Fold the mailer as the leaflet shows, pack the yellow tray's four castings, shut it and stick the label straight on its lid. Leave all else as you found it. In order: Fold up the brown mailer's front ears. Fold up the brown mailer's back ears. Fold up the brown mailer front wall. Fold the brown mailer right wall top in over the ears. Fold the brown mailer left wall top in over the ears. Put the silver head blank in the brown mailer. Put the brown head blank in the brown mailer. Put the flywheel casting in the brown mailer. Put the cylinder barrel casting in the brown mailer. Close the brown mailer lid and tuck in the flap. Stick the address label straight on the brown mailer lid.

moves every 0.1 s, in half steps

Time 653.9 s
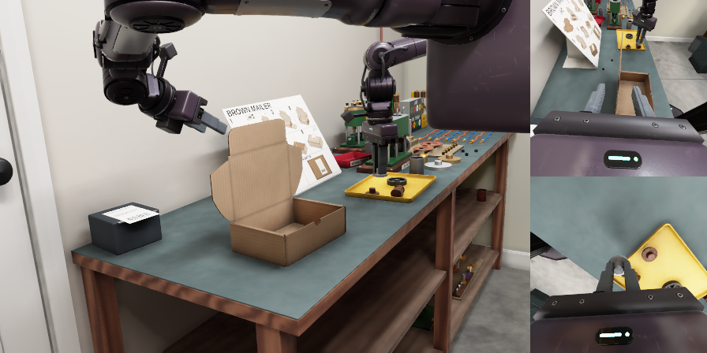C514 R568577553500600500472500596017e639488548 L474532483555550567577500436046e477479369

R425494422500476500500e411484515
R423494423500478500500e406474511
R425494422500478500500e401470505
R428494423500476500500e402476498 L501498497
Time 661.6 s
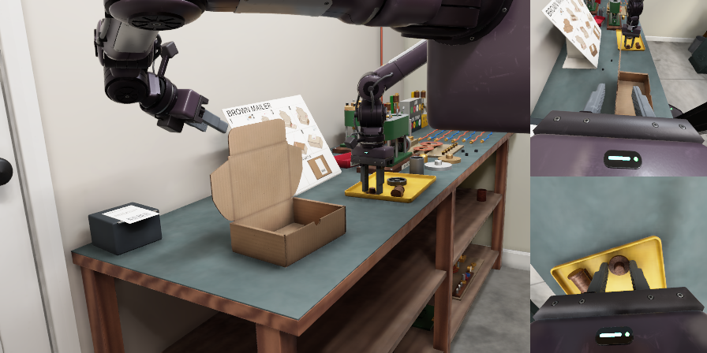C514 R569596574500600500430500572036e627485550 L474532483555550567577500437046e477478368

hold
hold
hold
hold
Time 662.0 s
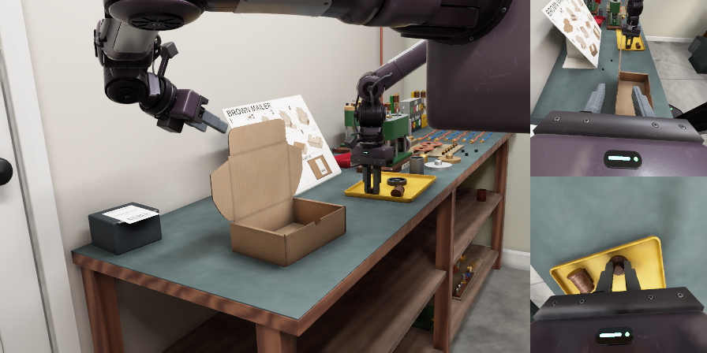C514 R569596574500600500430500572017e626485550 L474532483555550567577500436046e477478368

hold
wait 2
R501452497
R498408492
R484410465e512464498
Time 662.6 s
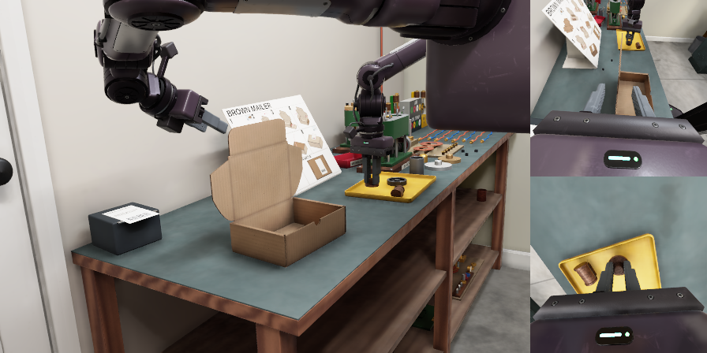C514 R569586574500600500430500572017e630481550 L474532484555550567577500436046e477478368

R471440436500498500500e488474499
R457466419500496500500
R449484407
R449492403500498500500
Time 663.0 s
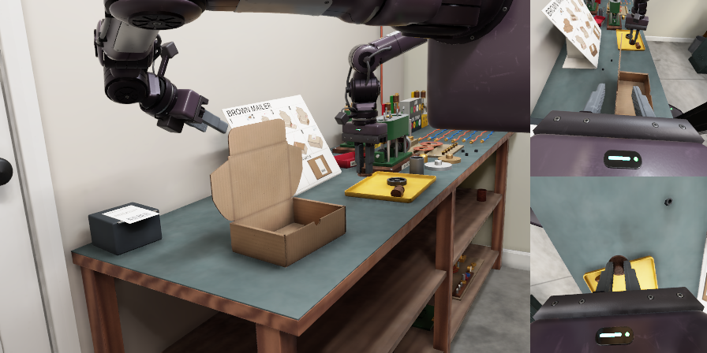C514 R560578557500600500429500570017e627477550 L474532483555550567577500437046e477478369

R451492404500498500500
R451490404498496501500e438492499
R450490404
R444492407500498500500
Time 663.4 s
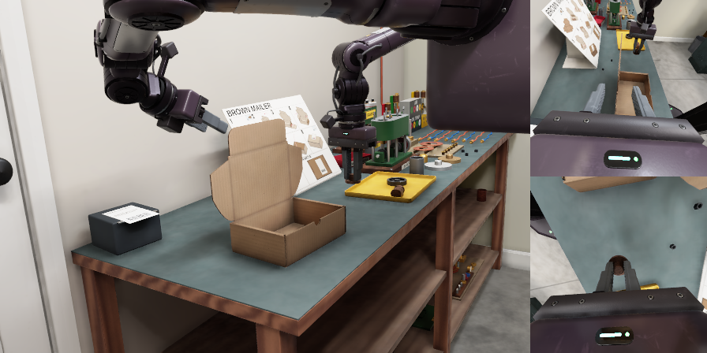C514 R548576536500600500428500569017e615477550 L474532483555550567577500436046e477478368

R437496411500498500500
R430498419500496500500
R428498423e403502470
R427498421498498501500e406502464
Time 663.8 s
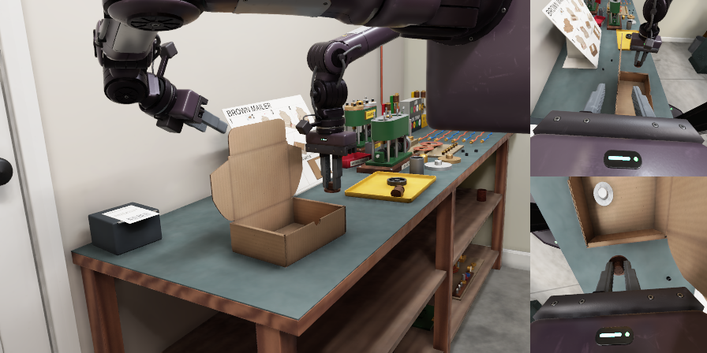C514 R533576517500600500426500567017e594477545 L474532483555550567577500437046e477478368

R425498422e410508457
R426498424500496500500e409510448
R430502426e417512445
R436520434501498502500e427522443
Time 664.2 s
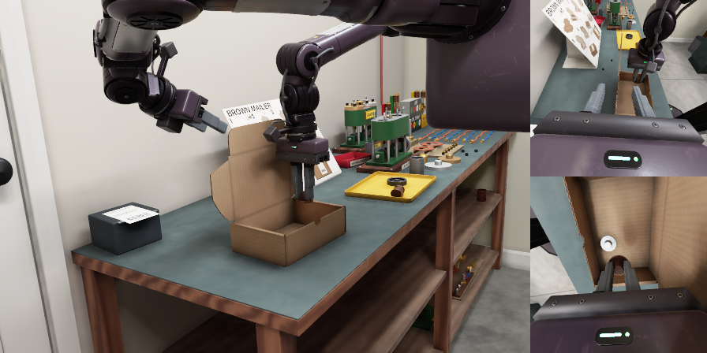C514 R516576500501600500425501566017e575479534 L474532483555550567577500436046e477478368

R449542446e438530447
R473572471
R494590492
R504570503
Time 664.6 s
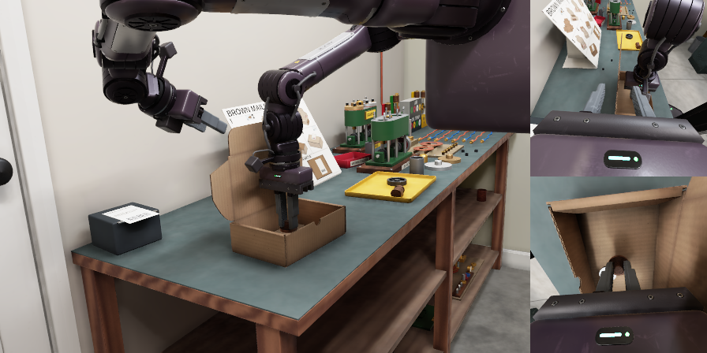C514 R508591492500600500424500565017e565489525 L474532483555550567577500437046e477478368

R504536503
R505512502
hold
hold
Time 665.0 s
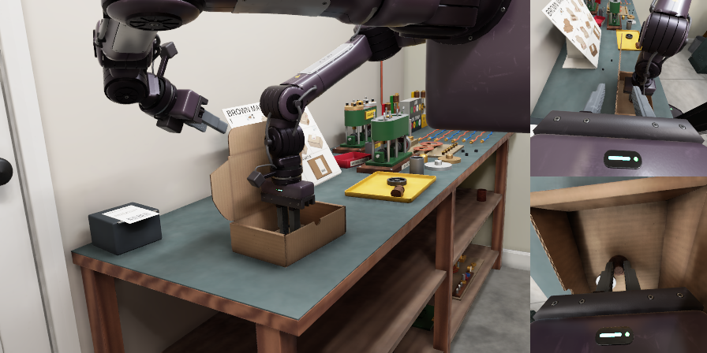C514 R508596492500600500424500565017e565492525 L474532483555550567577500436046e477478368

R503498501
hold
hold
R505498502
hold
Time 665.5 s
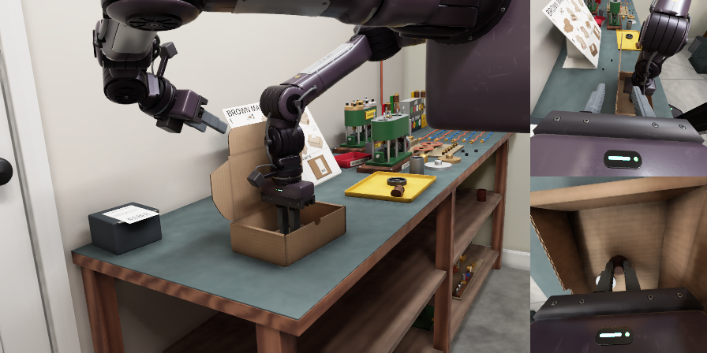C514 R508596493500600500424500565017e565492525 L474532483555550567577500436046e477478368

R504498503
hold
hold
hold
R502498499500500500540
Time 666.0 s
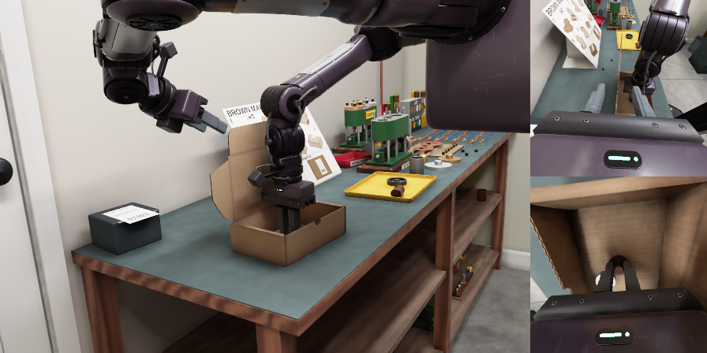C514 R508596493500600500424500565017e565492525 L474532483555550567577500436046e477478368

R504498498500498500540
R504498500498498501540
R503498501498500501540
R503498501500502500540
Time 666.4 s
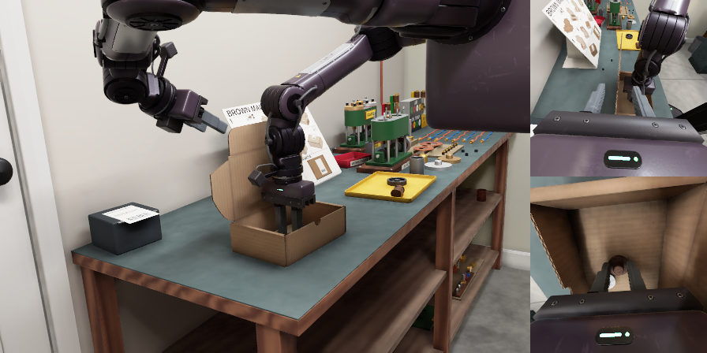C514 R508596493500600499424500565036e566492526 L474532483555550567577500437046e477478368

R504498498500500500540
R502500499500500500532
R503500501
hold
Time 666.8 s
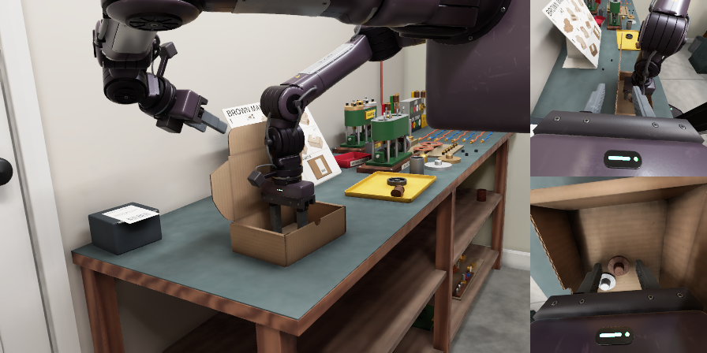C514 R508596493500600500424500565061e565492525 L474532483555550567577500437046e477478368

hold
hold
hold
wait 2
R511454492
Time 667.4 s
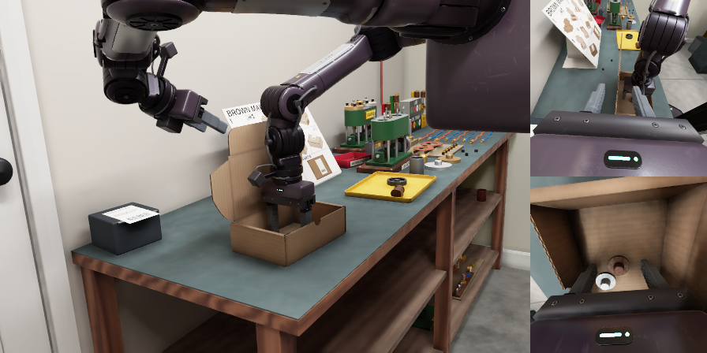C514 R509595493500600500424500565075e565492525 L474532483555550567577500436046e477478368

R521414489e512450519
R532408501500504500500
R544424520500510500500e536448533
R554456546500516500500e547452538
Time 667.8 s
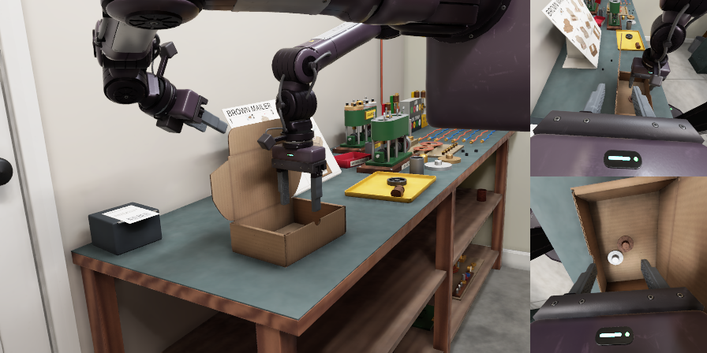C514 R516577495499600500428500569075e572480532 L474532483555550567577500436046e477478368

R564486570500520500500e563476546
R567500580500522500500e574496549
R567500580500524500500e574498542
R568500577499524498500e576498537
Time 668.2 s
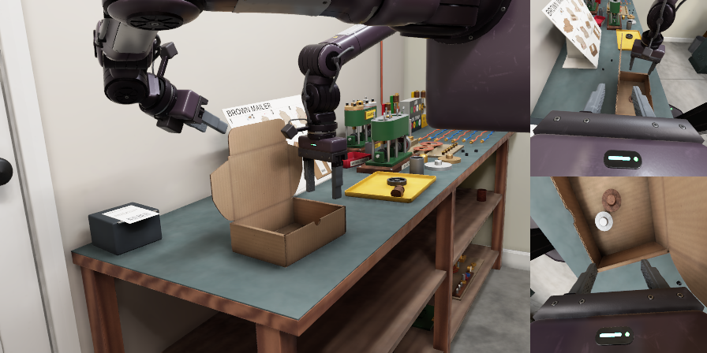C514 R531577512499600500441500581075e588477543 L474532483555550567577500436046e477478369

R566498578500522500500
R566498578500522500500
R567500580500522500500
R563500582500520500500
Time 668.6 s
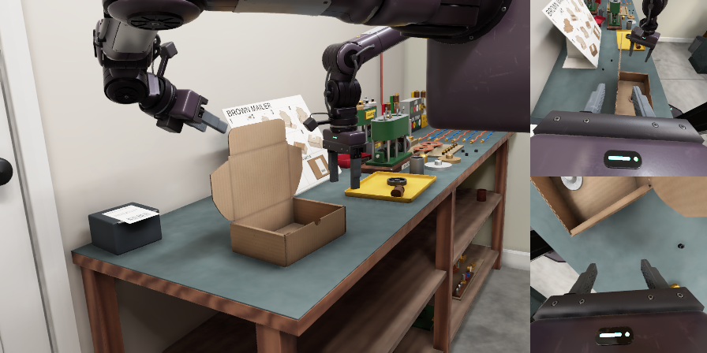C514 R545577530499600500456500590075e608477549 L474532483555550567577500437046e477478368

R561500581500518500500
R559502582502516499500
R560502584502516499500
R560502584500516500500
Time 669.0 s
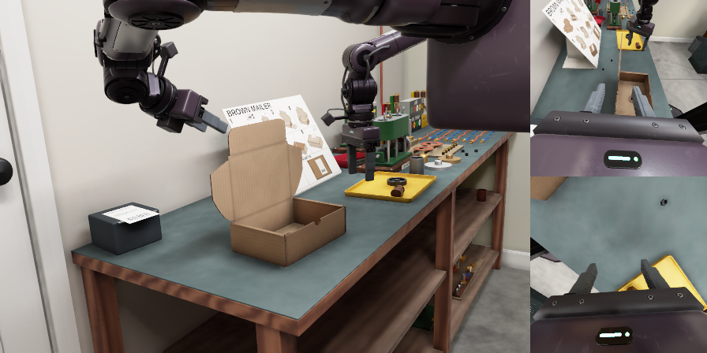C514 R558577549499600500468500595075e625478550 L474532483555550567577500437046e477478368

R559502582500516500500
R559500582500516500500
R557500583502516499500e531498495
R557500583502516499500e522496495
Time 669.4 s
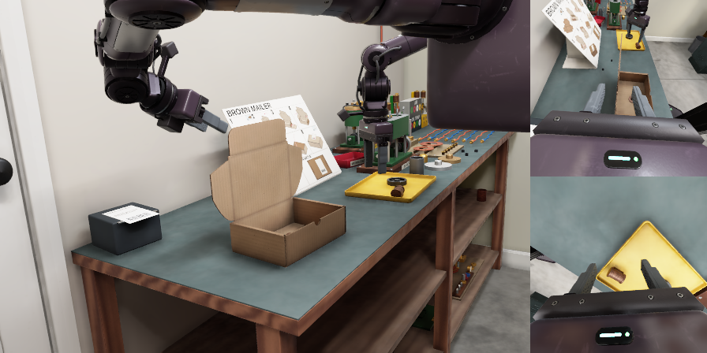C514 R571578568499600500480500598075e636479549 L474532483555550567577500437046e477478368

R557500583500516500500
R559500582500516500500
R559502582502516499500
R558502580502516499500
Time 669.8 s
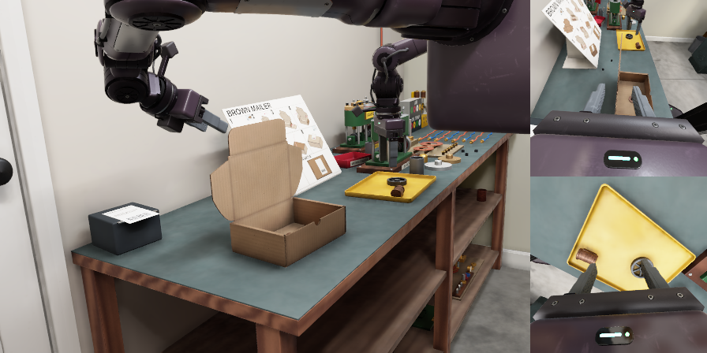C514 R584579587500600500492500600075e641480548 L474532484555550567577500437046e477478368

R555504579500514500500
R545526564500512500500
R532546544502510499500
R517534523
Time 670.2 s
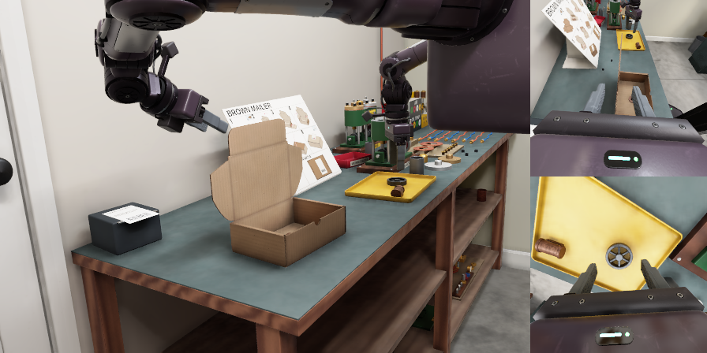C514 R593586600500600499501501600075e638483548 L474532484555550567577500437046e477478368

hold
hold
hold
hold
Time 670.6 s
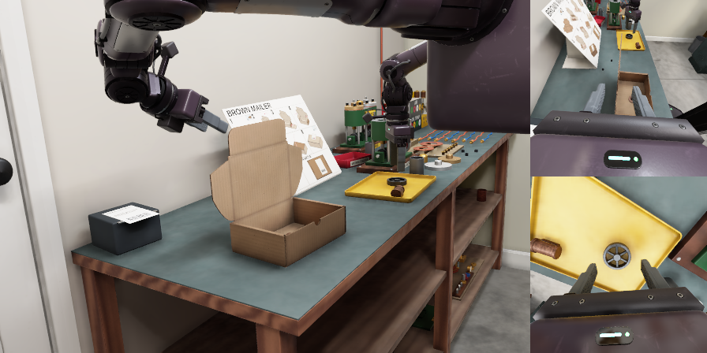C514 R593586600500600500501500600075e637483549 L474532483555550567577500437046e477478368

hold
R500498496
R496498493
hold
hold
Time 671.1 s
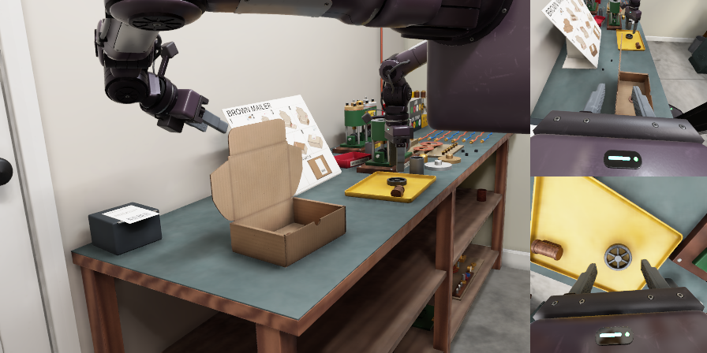C514 R593586599500600500501500600075e637483549 L474532484555550567577500436046e477478368

hold
R500532496
R498564496
R498554496
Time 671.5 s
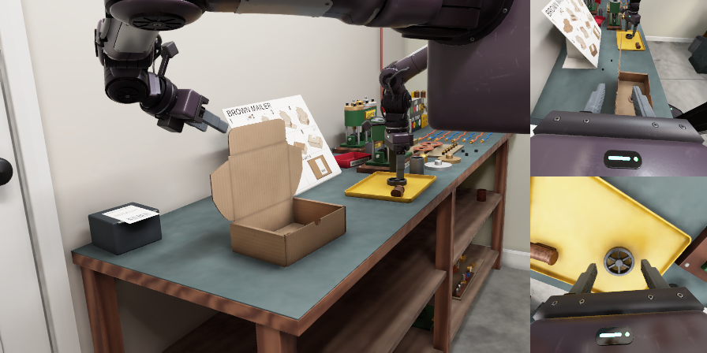C514 R592593599500600500501500600075e634486549 L474532483555550567577500437046e477478368

R499528498
R501510497
hold
hold
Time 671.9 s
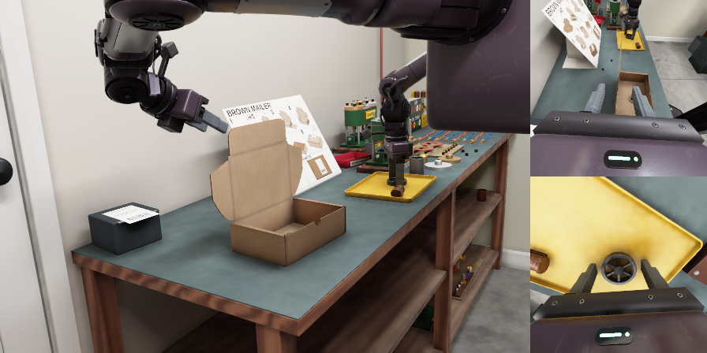C514 R592598599500600500501500600075e633488549 L474532484555550567577500436046e477478368

hold
R499498498500500500460
R499498498500500500460
R501498497500500500460
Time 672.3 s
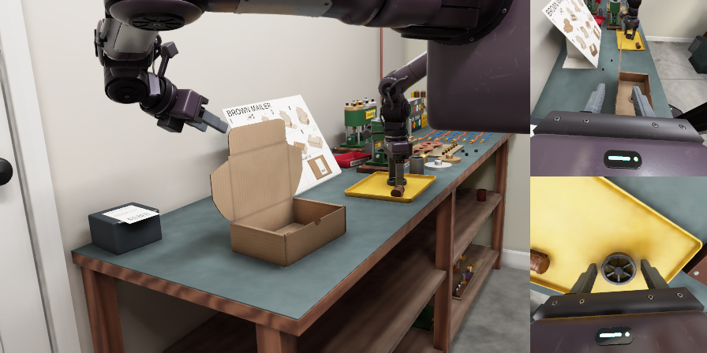C514 R592598599500600500501500600068e632488549 L474532484555550567577500437046e477478368

R503498496500500500460
R503496496500500500460
R501496497500500500490
R499498498500500500490
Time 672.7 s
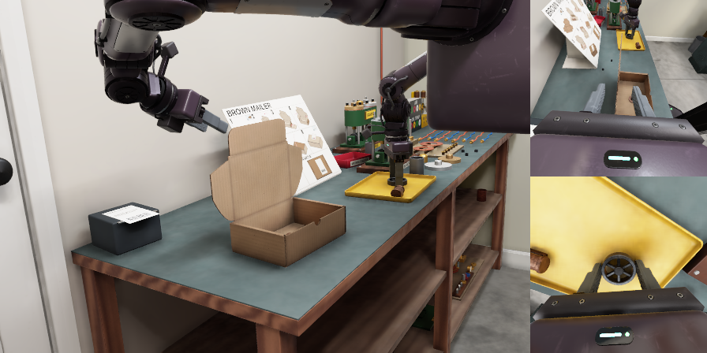C514 R592598599500600500501500600057e633488549 L474532484555550567577500436046e477478368

R501498497500500500490
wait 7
R501496497
hold
hold
R501450497
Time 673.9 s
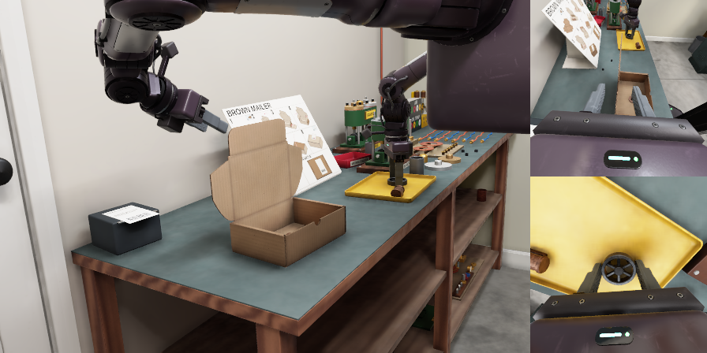C514 R592598599500600499501501600057e633488549 L474532484555550567577500436046e477478368

R498408492e525460496
R482412466501494502500
R464438440500488500500
R450466422502484499500
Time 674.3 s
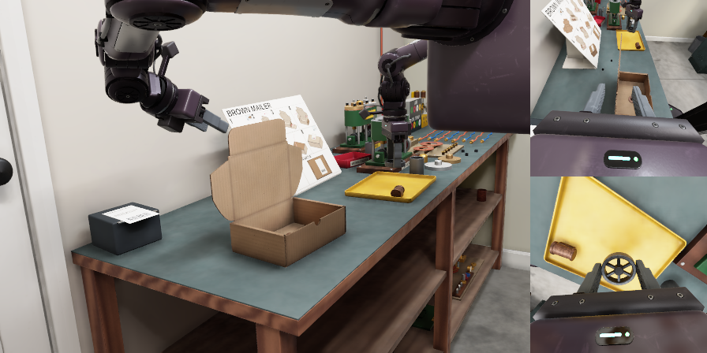C514 R588581593499600500496500600057e640481548 L474532483555550567577500436046e477478368

R441486414500482500500
R439494410500482500500
R440494407500482500500e471490506
R443494408498482501500
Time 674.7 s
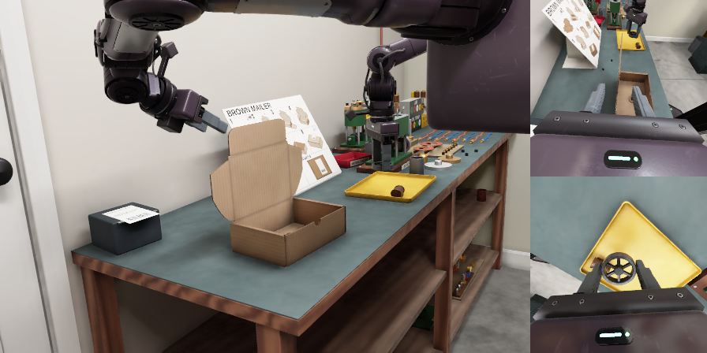C514 R575579573500600501482499598057e638480548 L474532484555550567577500436046e477478369

R443492408498482501500
R443494408500482500500
R442494411500482500500
R442494411500482500500e435496505
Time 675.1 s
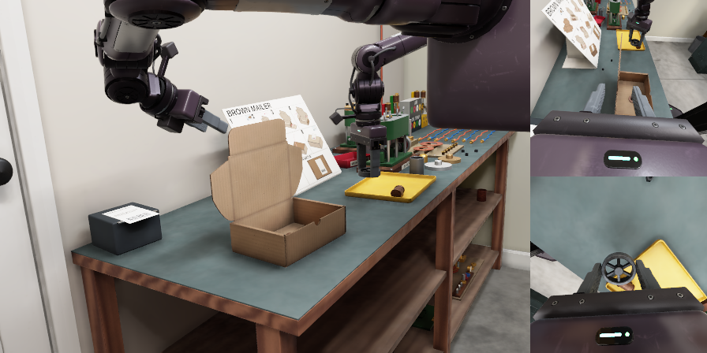C514 R561578553500600500469500595057e630480550 L474532483555550567577500436046e477478369

R441492409500482500500e429492503
R441492409500482500500e423494500
R442494411498482501500
R436496414498482501500
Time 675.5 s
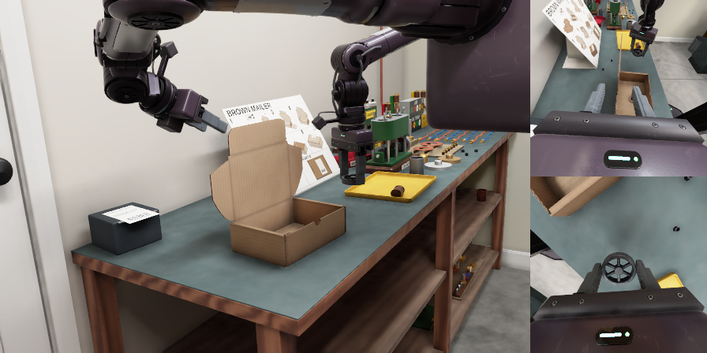C514 R548577533500600500455500590057e614479550 L474532483555550567577500436046e477478368

R434496417500484500500
R432496418500484500500e406500477
R432498418500482500500e405498469
R431498421500482500500
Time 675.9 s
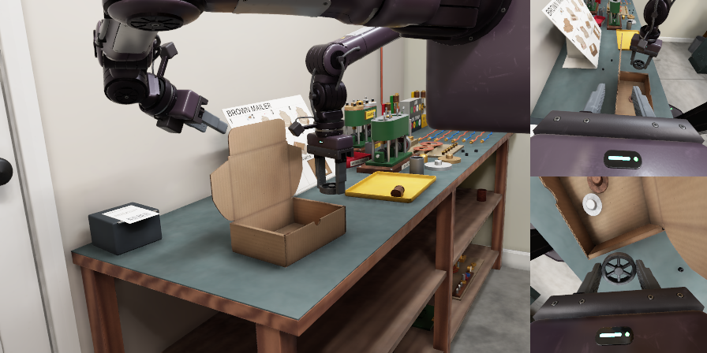C514 R532577515500600500444500583057e593479545 L474532483555550567577500436046e477478368

R430498419498482501500
R433498420499482503500
R433498420501482502500
R431496421500482500500e418502435
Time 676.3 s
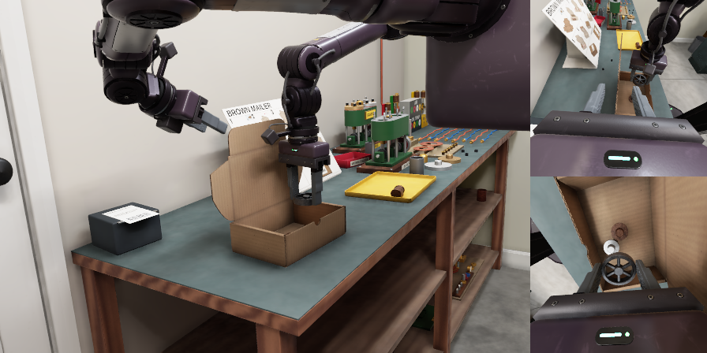C514 R516577497500600500433500574057e574481534 L474532483555550567577500436046e477478368

R434500422500482500500e422488426
R441520431501484502500e432496423
R453542446501488502500e446516431
R475570470e466546452
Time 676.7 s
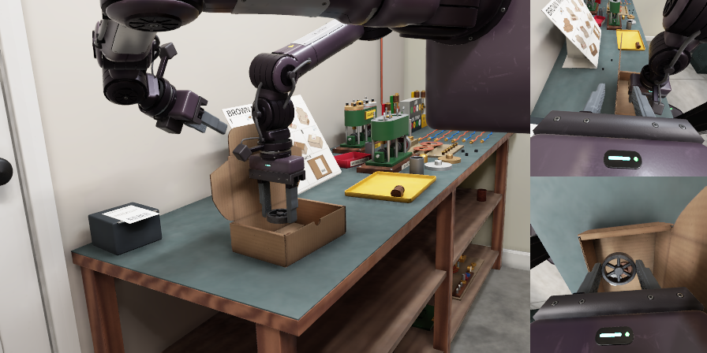C514 R502582482500600500425500566057e559481518 L474532483555550567577500437046e477478368

R494588492498498501500e486564473
R504570503
R506536503
R504512500501500502500
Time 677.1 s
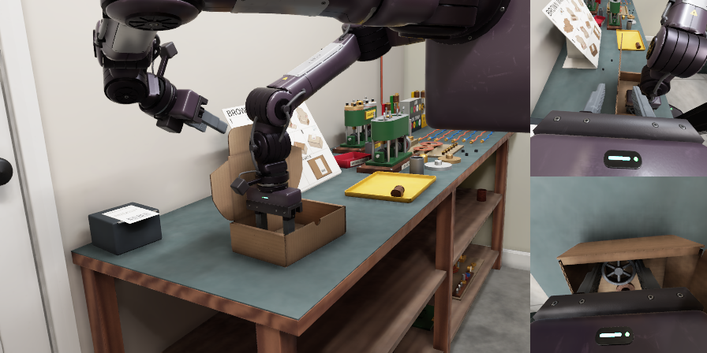C514 R501597481500600499424501565057e557491514 L474532484555550567577500436046e477478369

hold
hold
hold
hold
